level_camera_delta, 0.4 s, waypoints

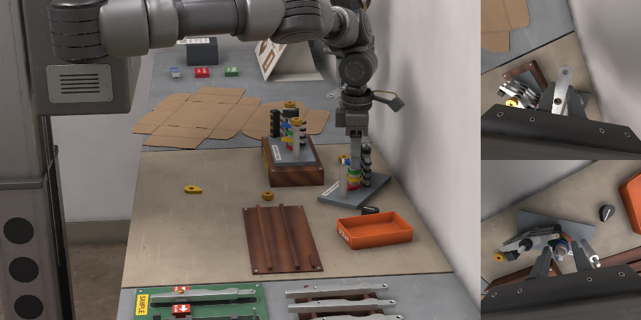R 239 647 1621, 0 100 0, -12 0 -99, 39. L 247 543 1847, 0 100 0, 85 0 -53, 23. Base. Camera 730, -1 37 93, 100 2 0

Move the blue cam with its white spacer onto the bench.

R499499500500500500486 L500499500500500500490 B500500500
